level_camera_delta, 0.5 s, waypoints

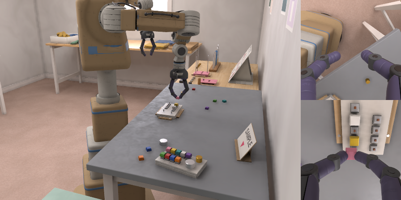R 142 459 1327, 0 100 -1, -93 0 38, 9, tips 0 -13 145, 0 13 146. L -17 316 1754, 0 100 1, 83 0 56, 32, tips 0 24 147, 0 -24 147. Base. Camera 1378, 0 34 94, 100 1 0

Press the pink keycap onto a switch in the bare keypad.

R497502511501496500491t500527484i500461474 L500500500500498500501i500500500 B500500501
